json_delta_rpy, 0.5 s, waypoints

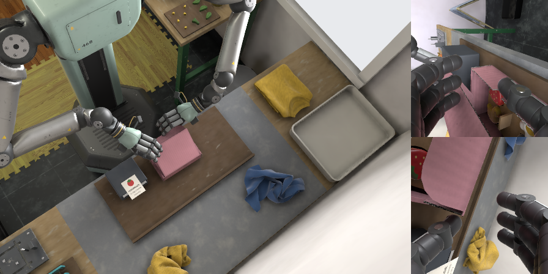R 474 -42 136, 77 37 -52, 37 40 84, 38, tips 0 -29 144, 23 27 147, 0 27 147, -23 27 147. L 403 67 94, -7 -90 -43, 4 43 -90, 39, tips 0 29 145, 23 -27 147, 0 -27 147, -23 -28 147. Base. Camera 837 -249 1484, -21 29 -93, 60 79 11

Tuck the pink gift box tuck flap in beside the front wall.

{"right": {"position": {"x": 18.6, "y": -11.0, "z": 9.2}, "rotation": {"roll": 7.5, "pitch": 19.3, "yaw": -3.8}, "grip": 0.29, "thumb": {"thumb_x": 0.0, "thumb_y": 0.0, "thumb_z": -0.1}, "index": {"index_x": 0.0, "index_y": -1.4, "index_z": -0.2}, "ring": {"ring_x": 0.0, "ring_y": 0.1, "ring_z": 0.0}}, "left": {"position": {"x": -0.1, "y": -0.1, "z": -0.6}, "rotation": {"roll": 0.1, "pitch": 0.1, "yaw": 0.1}, "grip": 0.30, "thumb": {"thumb_x": 0.0, "thumb_y": -0.7, "thumb_z": -0.8}, "index": {"index_x": 0.0, "index_y": 1.0, "index_z": 0.0}, "middle": {"middle_x": 0.0, "middle_y": 0.2, "middle_z": -0.1}, "ring": {"ring_x": 0.0, "ring_y": 1.7, "ring_z": -0.1}}, "base": {"forward": 0.1, "left": -0.2, "turn_left": 0.0}}
